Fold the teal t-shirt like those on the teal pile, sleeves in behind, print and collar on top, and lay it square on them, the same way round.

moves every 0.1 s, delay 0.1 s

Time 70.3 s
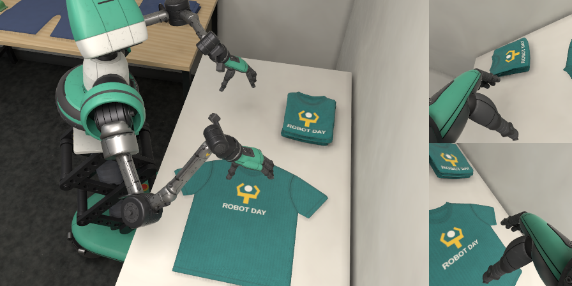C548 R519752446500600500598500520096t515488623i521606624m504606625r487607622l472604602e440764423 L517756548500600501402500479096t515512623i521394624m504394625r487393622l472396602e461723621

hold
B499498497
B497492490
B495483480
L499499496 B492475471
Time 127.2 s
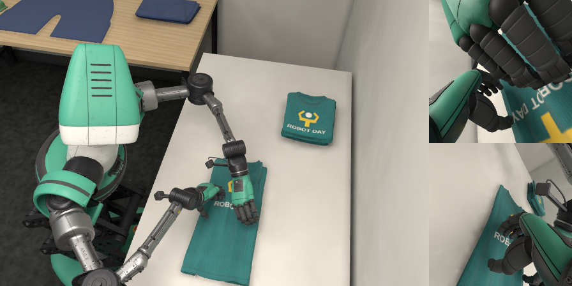C548 R490802449530595494533496594057t515511624i521583625m504583626r487584622l472585609e423758359 L523803443546588484523505597057t515489624i521417625m504417626r487416622l473415609e482763553

R499505501 L499505500
R500504500 L500503500
R500503500 L500503500
R500503500 L500503500
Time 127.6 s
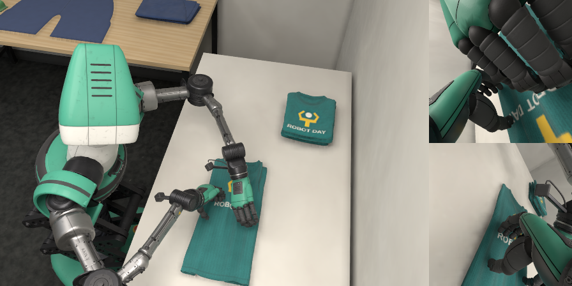C548 R490805450530595494533496594057t515511624i521583625m504583626r487584622l472585609e423759360 L523806443546587484523506597057t515489624i521417625m504417626r487416622l473415609e481765553

R499503500 L500503500
R499503500 L500503500
R500503500 L499503500
R500503500 L499503500
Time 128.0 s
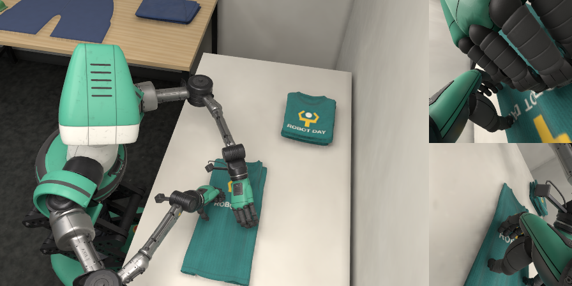C548 R490806450530595494533496594057t515511624i521583625m504583626r487584622l472585609e423760360 L523807443546587484523506597057t515489624i521417625m504417626r487416622l473415609e481765553

R500503500 L500504500
R499503500 L500504500
R500504500 L500504500
R500503500 L500504500
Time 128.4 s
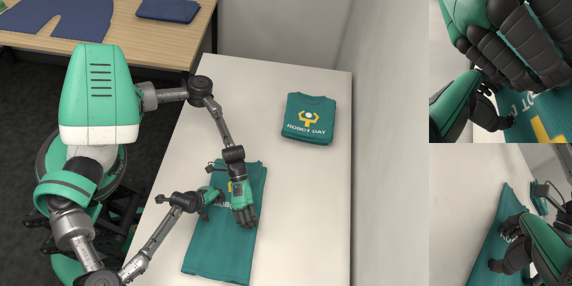C548 R490807450530595494533496594057t514511624i521583625m504583626r487584622l472585609e423760360 L523808443546587484523506597057t515489624i521417625m504417626r487416622l473415609e481766553

Li501500500
hold
Rt502500501 Lt502500500
hold
Rt503500500 Lt503500500
Rt503500500 Lt503500501
R501503500500499500500
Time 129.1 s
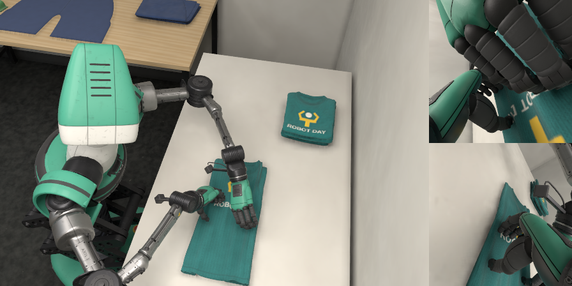C548 R490807450531595493533496594057t514511624i521583625m504583626r487584622l472585609e424760360 L523809443546587484523506597057t514489624i521417625m504417626r487416622l473415609e481766553

R500503500498499501500i501499500 Lt504500501
R500503500498500501500t503500500 L501504501
hold
Lt504500500
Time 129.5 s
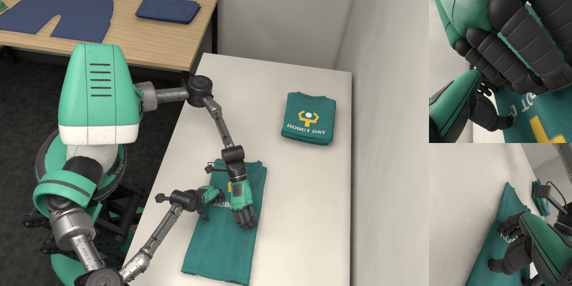C548 R490807450530595491532498595057t515511624i521583625m504583626r487584622l472585609e424760360 L523808443546587484523506597057t514489625i521417625m504417626r487416622l473415609e481766553

L501504500
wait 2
Rt501505500i500495500m500495500r500495500l500493500 Lt502495500i500505500m500505500r500505500l500506500
Rt500505500 Lt501495500
R500504499t500505500i500495500m500495500r500495500l500494500 Li500505500m500506500r500505500l500506500
Rt500505500i500495500m500495500r500495500l500494500 Lt502495500i500505500m500506500r500505500l500506500
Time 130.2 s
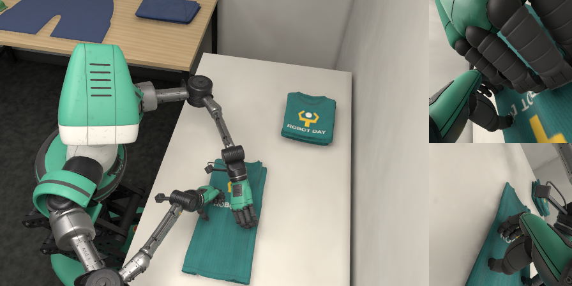C548 R490807450530595492532498595052t515513624i521581625m504579626r487580622l472579609e424760360 L523809443546587484523506597052t513487624i521420625m504421626r487420622l473420609e481766553

Rm500494500r500495500l500494500 Li500505500m500506500r500505500l500506500
R501503499t501504500i500495500m500494500r500495500l500494500 Lt502495500i500505500m500506500r500506500l500506500
Rt501504500i500495500m500494500r500495500l500494500 L501504500t502495500i500505500m500506500r500506500l500505500
Rt501505500m500494500r500495500l500495500 Lt502495500i500505500m500506500r500506500l500505500
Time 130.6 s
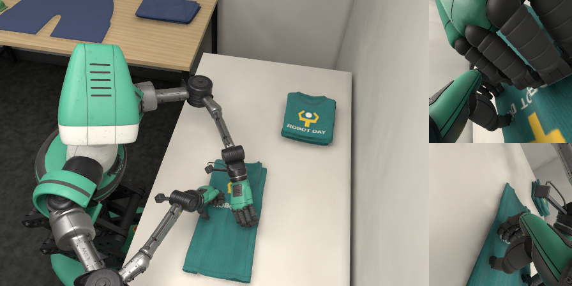C548 R490807450530595492532498595044t514516624i521578625m504573626r487574622l472572609e424760360 L523809443546587484523506597043t513484624i521424625m504428626r487426622l473427609e481766553

R500504499i501495500m500494500r500495500l500495500 Lt502495500i500505500m500506500r500506500l500505500
Rt501505500i501495500m500494500r500495500l500495500 Lt502495500i500505500m500506500r500506500l500505500
Rt501505500m500494500r500495500l500495500 Lt502494500i500505500m500506500r500506500l500505500
Rt501505500i500495500m500494500r500495500l500495500 Lt502494500i500506500m500506499r500506500l500504500
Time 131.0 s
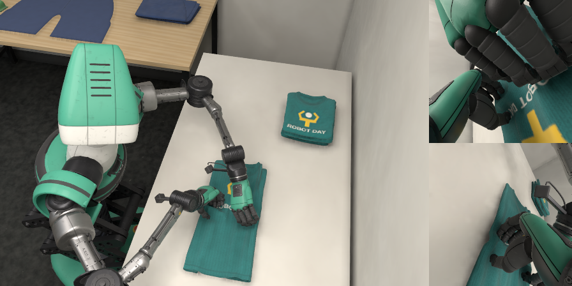C548 R490807450531595492532498595035t514520624i521574625m504565626r487568622l472566609e424760360 L523809443546587483523506597034t513480624i521428626m504435626r487434622l473433609e481766553

Rt501505500i500495500m500494500r500495500l500495500 Lt502494500i501506500m500506499r500506500l500504500
Rt501505500i500495500m500494499r500495500l501495500 Lt502494500i501506500m500506500r500506500l500504500
R500503499t501506500i500495500m500494499r500495500l501495500 L501505501t502494500i501507500m500505500r500506500l500504500
Rt501506500i501495500m500494500r500495500l500495500 Lt501494500i500507499m500505500r500506500l500504500
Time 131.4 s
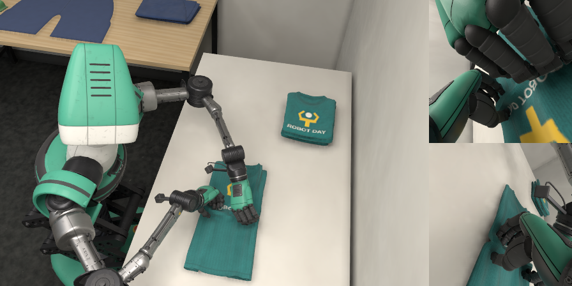C548 R490807450531595492532498595025t514525624i520570625m504558626r487561622l472559609e424760360 L523809443546587483523506597022t514475624i521433626m504443625r487442622l473438609e481766553

R501504500t501506500i501495500m500495500r500495500l500496500 L501505501t501494500i500503499m500506500r500506500l500504500
Rt501506500i501494500m500494500r500495500l500496500 Lt501493500m500505500r500506499l500504500
R500504499t500507500i500494500m500494500r500495500l500495500 L501504501t501493500m500506500r500506499l500504500
Rt501507500i500494500m500494500r500494500l500495500 Lt501492499m500505499l500504500
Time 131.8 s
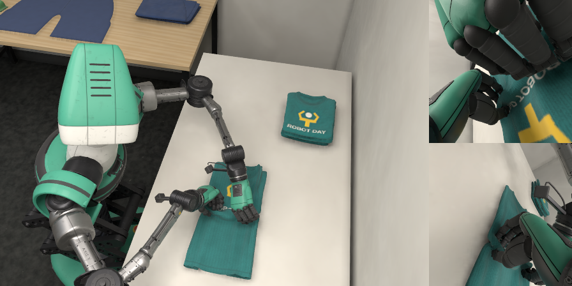C548 R490807450531595492532498595014t514530625i521565626m504552626r487555622l472554609e424760360 L523809443546587483523507597013t514470625i521436625m504448626r487449622l473443609e481766553

Rt501508500i500493500m500495499r500494500 Lt501491499l500504500
Rt501508499i500493499r500495500 Lt502490498i500503500m501505498r500497500l500502500
R500504499t501505499i500492499 Lt503479493i500509497m501508496r500497500
R501503499t502513496i500494498m501495497 Lt505469487i500516495m501512494r500499500l500501500
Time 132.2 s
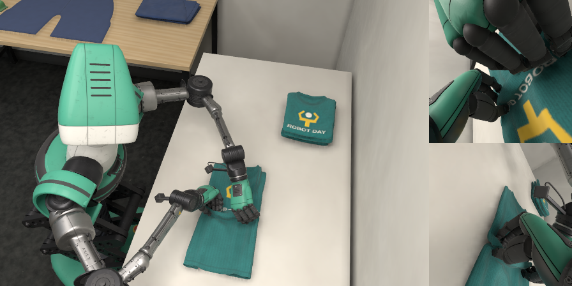C548 R490807450531595492532498595007t514533626i521560626m503550627r487548622l472549609e424760360 L523809443546587483523506597009t514466625i520436626m504449627r487452621l473448609e481766553

Rt503525492i500489496m501492496 Lt505467484i500516494m501513493
R500504499t505535485i499484493m501489494 L500504500
Rt505537483i499484493m502488493
R500503499 Lt504471486
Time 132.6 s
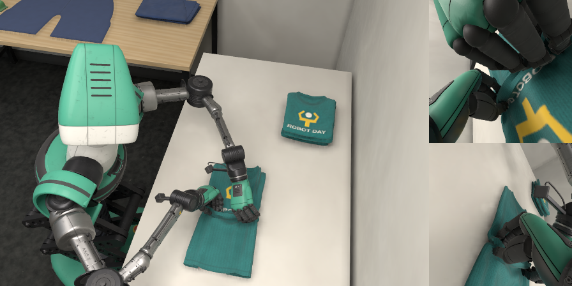C548 R490807450530595492532498595003t514535625i521556625m502550627r487547622l472549609e424760360 L523809443546587483523506597002t515461624i521441624m504448628r487451621l472449609e481766553

Lt503471486
hold
Rt503534484
hold
hold
hold
hold
hold
hold
R500504500
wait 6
R500500501 L501500502
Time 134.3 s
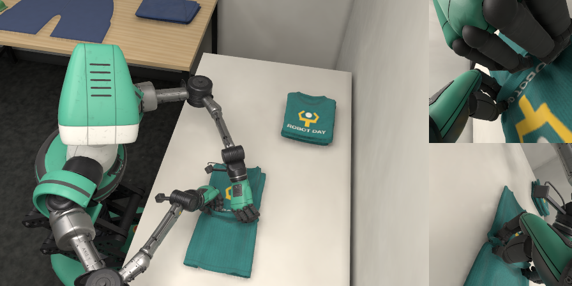C548 R490807450531595492532498595002t516536625i522555625m509552627r487547622l472549609e424760360 L523809443546587483523506597002t516461624i521441624m505448628r487451621l473449609e481766553

R500496502 L501497503
R500493503 L501493504
R500490504 L501490504
R501488506 L501488505
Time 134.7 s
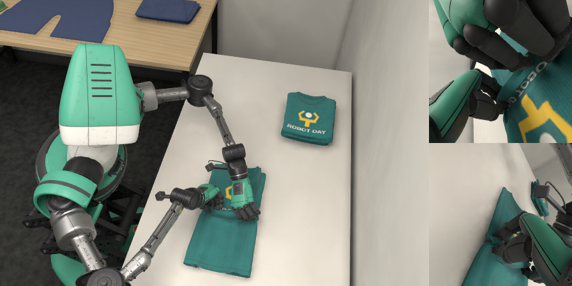C548 R490804451530595492532498595002t516537625i522555625m509552627r487547622l472549609e426759361 L523806444546587484523506597001t516461624i521441624m505448628r487451621l473449609e481765554

R501487507 L501487506
R501487508 L502486508
R502486508 L502486509
R502485510 L502484511
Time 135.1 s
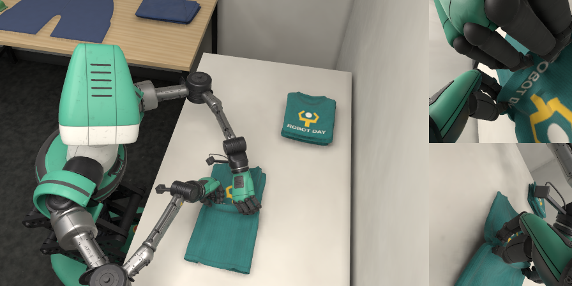C548 R491799454530595492532498595002t516537625i522555625m509552627r487547622l472549609e428757362 L524801447546587484523506597001t516461624i521441624m505448628r487451621l473449609e481764556

R502484512 L502484512
R502483514 L503483513
R503482515 L503482514
R503481516 L503481515
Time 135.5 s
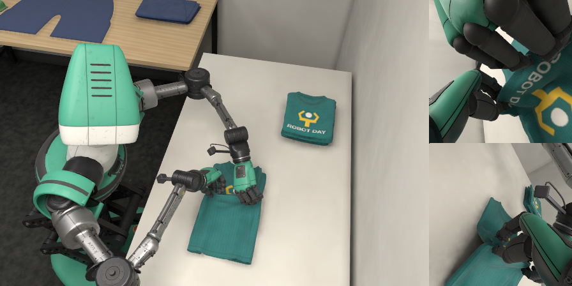C548 R492792459530595492532498595002t516537625i522555625m509552627r487547622l472549609e432754366 L525794452546587483523506597001t516461624i521441624m505448628r487451621l473449609e479762559

R503481517e513487513 L504481517
R504480518 L504480518e495491511
R504480518 L504480519
R504478519 L504478519
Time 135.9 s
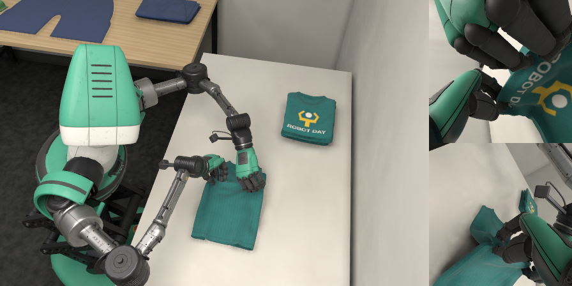C548 R494784467530595492532498595002t516537625i522555625m509552627r487547622l472549609e438750371 L527785460546587483523506597001t516461624i521441624m505448628r487451621l473449609e478759564

R503479520 L504479520
R504477520 L504478520
R504477520 L504478520
R504477520 L504477520
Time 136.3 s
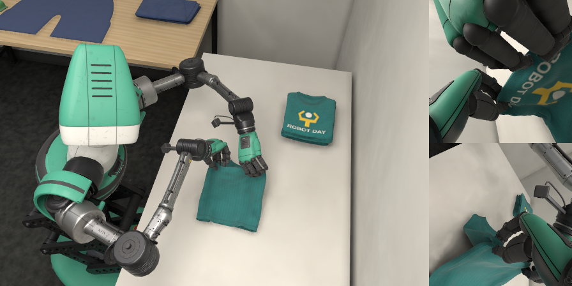C548 R496774475530595492532498595002t516537625i522555625m509552627r487547622l472549609e444745379 L529776468546587483523506597001t516461624i521441624m505448628r487451621l473449609e475756568

R504477520 L504476520
R504477520 L504477519
R503477519e506484520 L504477519e495491506
R503477518 L504477518e496490504
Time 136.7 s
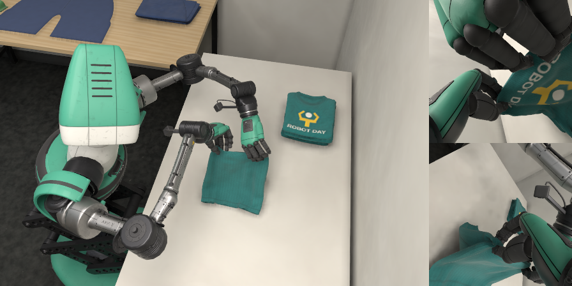C548 R498764484529595492532498595002t516537625i522555625m509552627r487547622l472549609e448740387 L531766476545587483523507597001t516461624i521441624m505448628r487451621l473449609e473754571

R503477517 L503477516e497492503
R503477515 L503477515e498493502
R503478514 L503478514e499492500
R503477513500500499500 L503477513
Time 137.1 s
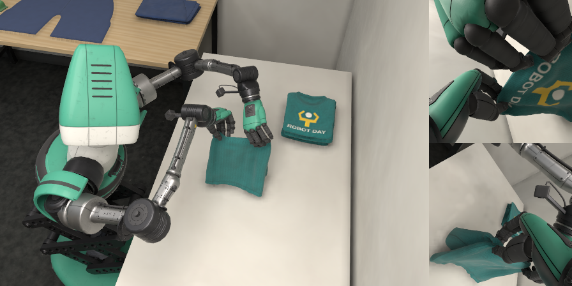C548 R500754491529595492532498595002t516537625i522555625m509552627r487547622l472549609e451732397 L533755484545588483523507597001t516461624i521441624m505448628r487451621l473449609e472749573

R502478512 L502478512
R501480510 L501480510
R502480509 L502480508
R502481507 L502482507
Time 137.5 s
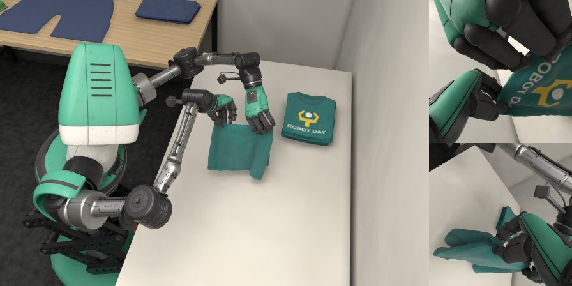C548 R501746496530595492532498595002t516537625i522555625m509552627r487547622l472549609e451729403 L534747488545588483523507597001t516461624i521441624m505448628r487451621l473449609e472747572

R501482506 L501482506
R500483505 L500482505
R500484504 L500483504
R501486503 L500486503
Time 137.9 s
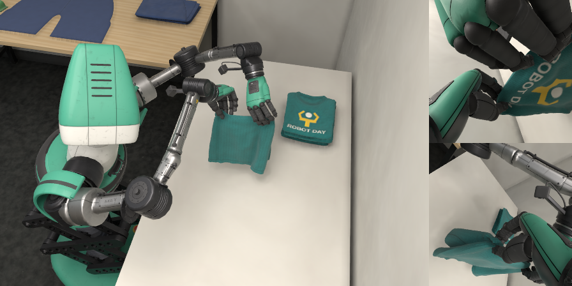C548 R501737498530595492532498595002t516537625i522555625m509552627r487547622l472549609e451725408 L535739491545588483523507597001t516461624i521441624m505448628r487451621l473449609e472744570

R500488502 L501488502
R500492501
L499497500
hold
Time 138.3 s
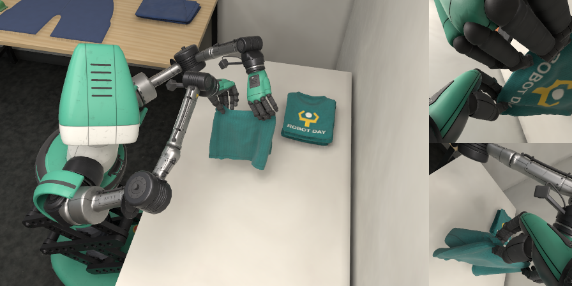C548 R502734499530595492532498595002t516537625i522555625m509552627r487547622l472549609e450724410 L535736492545588483523506597001t516461624i521441624m505448628r487451621l473449609e473742569

hold
hold
hold
hold
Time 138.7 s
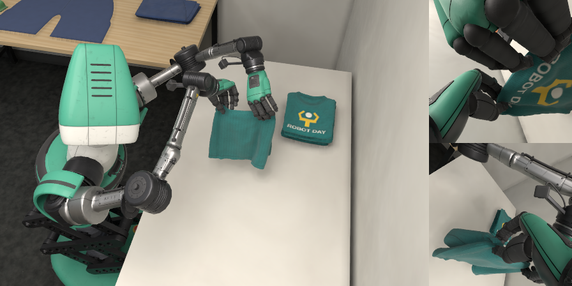C548 R502734499530595492532498595002t516537625i522555625m509552627r487547622l472549609e450724410 L535736492545588484523506597001t516461624i521441624m505448628r487451621l473449609e473742569

hold
hold
hold
hold
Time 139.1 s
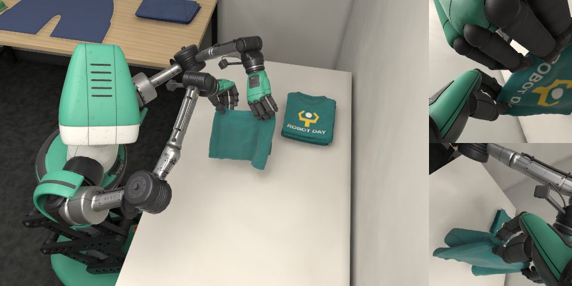C548 R502734499530595492532498595002t516537625i522555625m509552627r487547622l472549609e451724410 L535736492545588484523506597001t516461624i521441624m505448628r487451621l473449609e473742569

hold
hold
hold
hold
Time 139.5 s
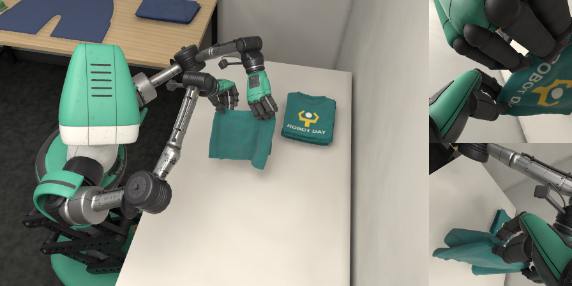C548 R502734499530595492532498595002t516537625i522555625m509552627r487547622l472549609e451724410 L535736492545588484523506597001t516461624i521441624m505448628r487451621l473449609e473742569

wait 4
B501502500
B503508500
B505517500
L502501503500500500500 B507527500
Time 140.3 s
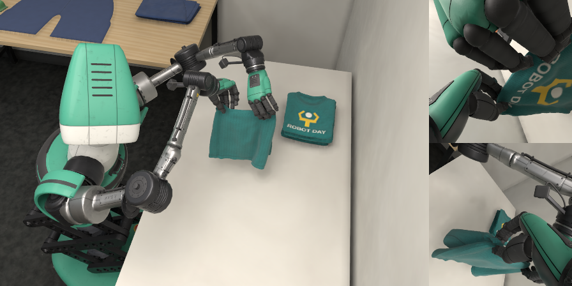C548 R503734500530595492532498595002t516537625i522555625m509552627r487547622l472549609e451724411 L536736493546588484523506597001t516461624i521441624m505448628r487451621l473449609e474742570

B510535500
B513542500
B515549500
B517555499
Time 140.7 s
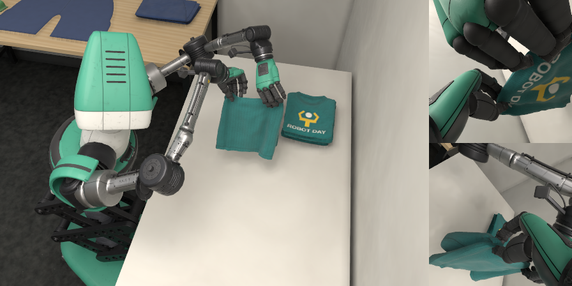C548 R511734515530595492532498595002t516537625i522555625m509552627r487547622l472549609e459724424 L544736508546588484523506597001t516461624i521441624m505448628r487451621l473449609e481742583

B518559499
B519563500
B519566500
B520567500
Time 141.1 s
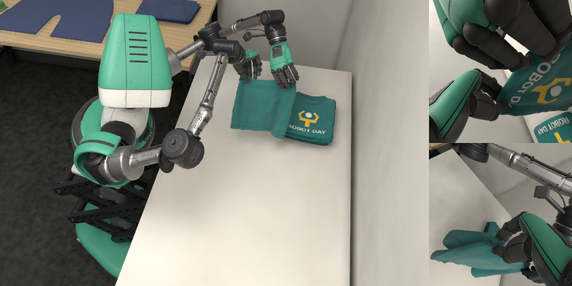C548 R525734539530595492532498595002t516537625i522555625m509552627r487547622l472549609e472724447 L558736531545588484523506597001t516461624i521441624m505448628r487451621l473449609e494742605

B520567500
B520566500
B519564500
B518560500
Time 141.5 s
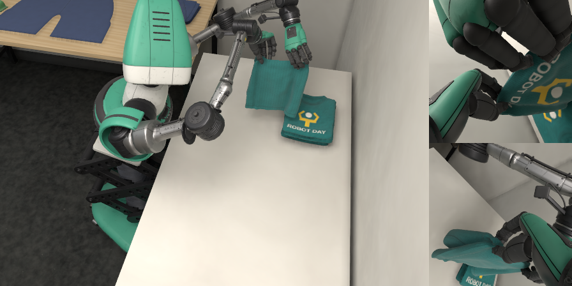C548 R540734565530595492532498595002t516537625i522555625m509552627r487547622l472549609e487724473 L573736558545588484523506597001t516461624i521441624m505448628r487451621l473449609e509742631

B517555500
B515549500
B513543500
B510536500
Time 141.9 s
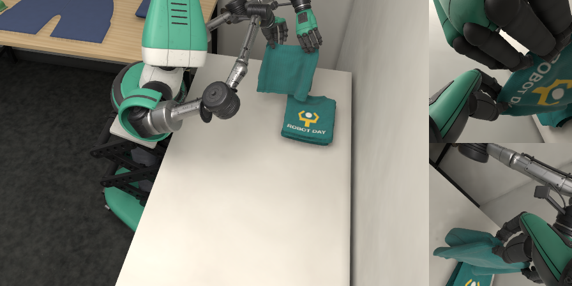C548 R552734586530595492532498595002t516537625i522555625m509552627r487547622l472549609e499724495 L585736579545588483523506597001t516461624i521441624m505448628r487451621l473449609e522742653

B508527500
L498498498 B505518500
B503510500
hold
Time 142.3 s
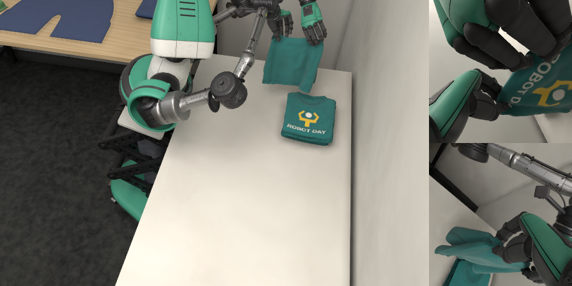C548 R557734595530595491532498595002t516537625i522555625m509552627r487547622l472549609e506724506 L591736588545588483523506597001t516461624i521441624m505448628r487451621l473449609e528742664

hold
hold
hold
hold
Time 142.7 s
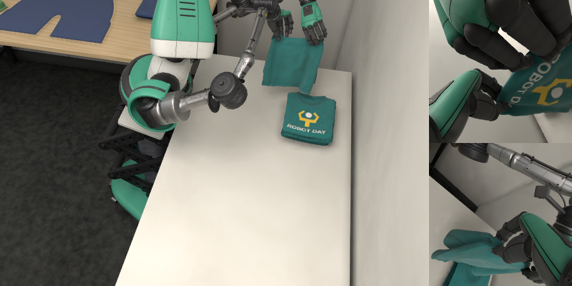C548 R557734595530595492532498595002t516537625i522555625m509552627r487547622l472549609e506724507 L591736588545588484523506597001t516461624i521441624m505448628r487451621l473449609e529742665

hold
hold
hold
hold
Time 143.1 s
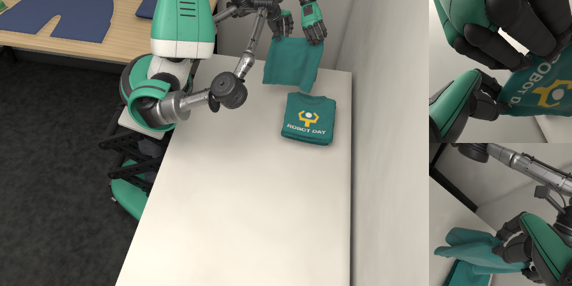C548 R557734595530595492532498595002t516537625i522555625m509552627r487547622l472549609e506724507 L591736588545588484523506597001t516461624i521441624m505448628r487451621l473449609e529742665

hold
hold
hold
hold
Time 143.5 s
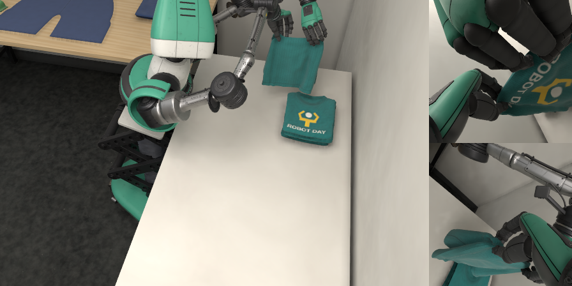C548 R557734595530595492532498595002t516537625i522555625m509552627r487547622l472549609e506724507 L591736588545588484523506597001t516461624i521441624m505448628r487451621l473449609e529742665

hold
hold
hold
hold
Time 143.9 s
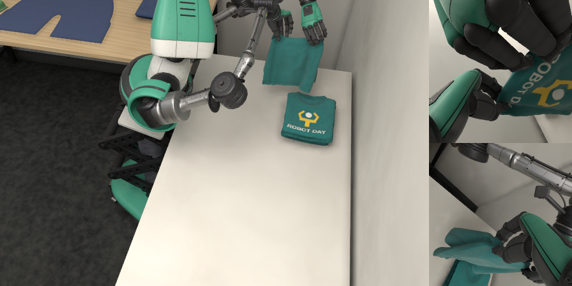C548 R557734595530595492532498595002t516537625i522555625m509552627r487547622l472549609e506724507 L591736588545588484523506597001t516461624i521441624m505448628r487451621l473449609e529742665

hold
hold
hold
hold
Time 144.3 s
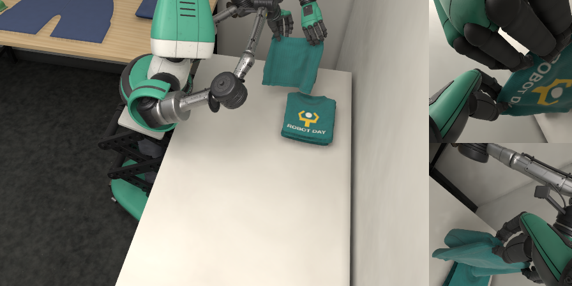C548 R557734595530595492532498595002t516537625i522555625m509552627r487547622l472549609e506724507 L591736588545588484523506597001t516461624i521441624m505448628r487451621l473449609e529742665

hold
hold
hold
hold
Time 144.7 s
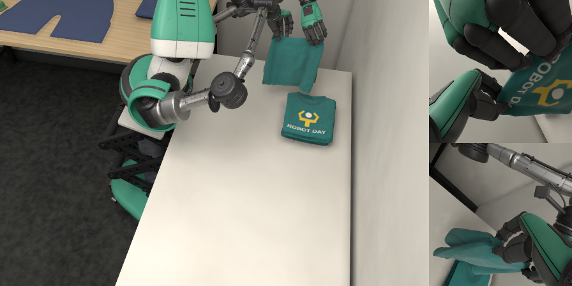C548 R557734595530595492532498595002t516537625i522555625m509552627r487547622l472549609e506724507 L591736588545588484523506597001t516461624i521441624m505448628r487451621l473449609e529742665

hold
hold
hold
hold
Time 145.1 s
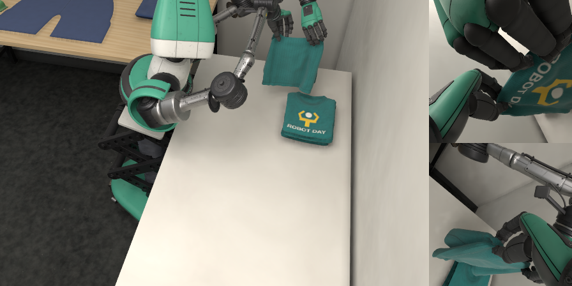C548 R557734595530595492532498595002t516537625i522555625m509552627r487547622l472549609e506724507 L591736588545588484523506597001t516461624i521441624m505448628r487451621l473449609e529742665

hold
hold
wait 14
R505500502 L504499502
R511500505 L510499505
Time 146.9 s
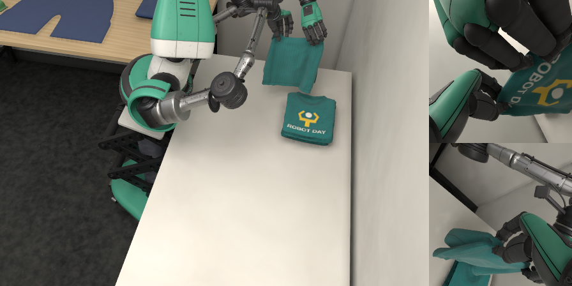C548 R558734595530595492532498595002t516537625i522555625m509552627r487547622l472549609e506724507 L591736588546588484523506597001t516461624i521441624m505448628r487451621l473449609e529742665

R515499507 L515499507
R517499507 L517499507
R518499508e499496516 L518499508
R519499508e497493517 L519498508
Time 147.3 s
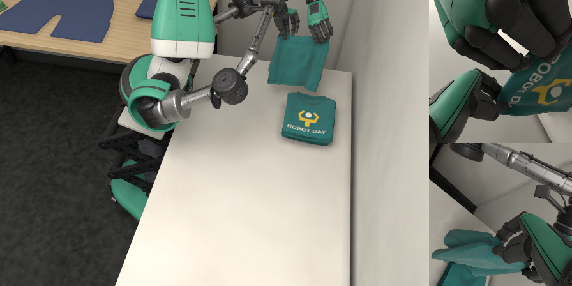C548 R564734598529595492532498595002t516536625i522555625m509552627r487547622l472549609e507724512 L598736591545588484523506597001t516461624i521441624m505448628r487451621l473449609e530742662

R520499507e497493518 L519499508
R520500507e496493519 L519500507
R519501507e496495519 L519501506
R518502506e497497519 L519502506
